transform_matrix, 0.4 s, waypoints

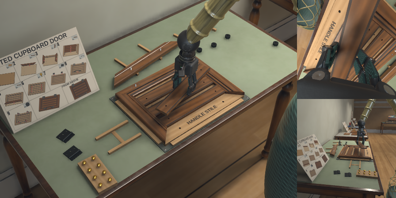R 651 -137 129, 0 0 -100, 100 4 0, 56. Base. Camera -38 1002 1361, 43 -56 -70, -79 -62 1
matrix: -0.039 0.999 0.005 0.651 0.999 0.039 0.004 -0.137 0.003 0.005 -1.000 0.129; gripper: 0.056
base: 0.000 0.000 0.000

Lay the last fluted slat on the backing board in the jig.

matrix: 0.212 0.977 -0.003 0.549 0.977 -0.212 0.002 -0.140 0.001 -0.003 -1.000 0.089; gripper: 0.044
